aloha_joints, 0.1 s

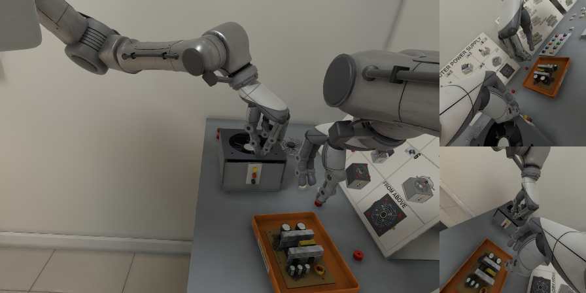R joints -10 76 -22 134 62 -41 -8, 401 -350 153, 0 0 -100, 62 79 0, 28, tips 15 28 134, 26 73 135, 7 73 135, -11 44 71. L joints 44 8 -69 99 33 -64 16, 477 -202 131, 1 -1 -100, -31 95 -1, 0, tips 17 -42 134, 19 -55 135, 7 -48 74, -11 -44 65. Torso joints 849. Base. Camera -1 -447 438, 69 52 -50, 63 -77 7
[0.761, 0.145, -1.197, 1.732, 0.584, -1.125, 0.287, 0.00, 0.017, -0.042, 0.134, 0.019, -0.055, 0.135, 0.007, -0.048, 0.074, -0.011, -0.044, 0.065, -0.179, 1.326, -0.389, 2.340, 1.078, -0.715, -0.145, 0.27, 0.015, 0.028, 0.134, 0.026, 0.073, 0.135, 0.007, 0.073, 0.135, -0.011, 0.044, 0.071, 0.849, 0.000, 0.000, 0.000]

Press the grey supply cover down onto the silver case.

[0.737, 0.144, -1.216, 1.748, 0.559, -1.130, 0.300, 0.00, 0.017, -0.045, 0.133, 0.019, -0.052, 0.135, 0.007, -0.048, 0.074, -0.011, -0.044, 0.065, -0.178, 1.325, -0.390, 2.340, 1.078, -0.716, -0.145, 0.27, 0.015, 0.028, 0.134, 0.026, 0.074, 0.135, 0.007, 0.072, 0.135, -0.011, 0.044, 0.071, 0.849, 0.000, 0.000, 0.000]
